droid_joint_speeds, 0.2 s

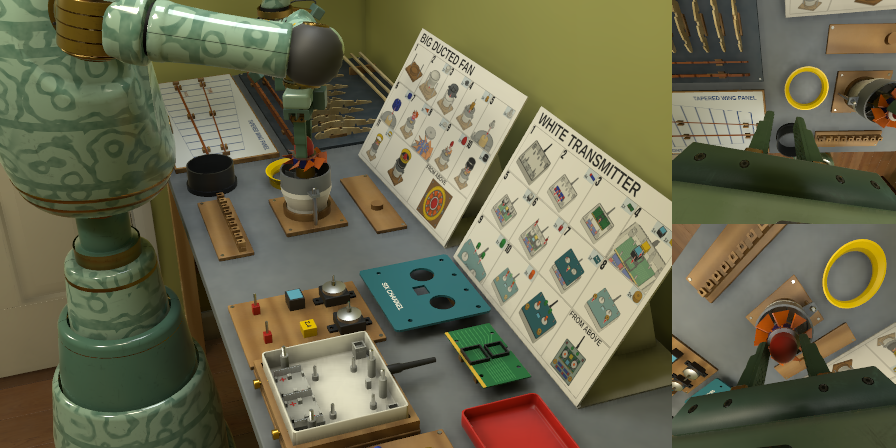R joints 82 23 -101 107 -132 96 81, 380 -65 146, -1 -2 -100, 42 91 -2, 43. L joints 91 40 -102 115 111 -94 91, 392 150 195, 0 -1 -100, -24 -97 1, 28. Torso joints 446. Base. Camera 1 -1579 859, 24 84 -49, 95 -29 -3

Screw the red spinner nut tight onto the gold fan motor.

[0.26, -0.06, -0.30, 0.00, 0.31, -0.34, -1.89, 0.61, 0.00, 0.00, 0.00, 0.00, 0.00, 0.00, 0.00, 0.74, 0.000, 0.000, 0.000, 0.00]
